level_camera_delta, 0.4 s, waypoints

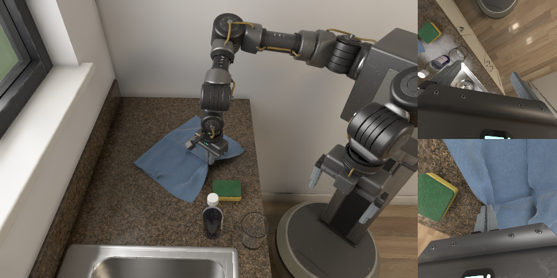R 10 800 675, -2 100 2, -75 -3 66, 2. L 285 542 348, 0 100 0, 69 0 -72, 110. Camera 850, 0 72 70, 100 -1 0

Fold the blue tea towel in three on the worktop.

R452448542499500498498 L500500500
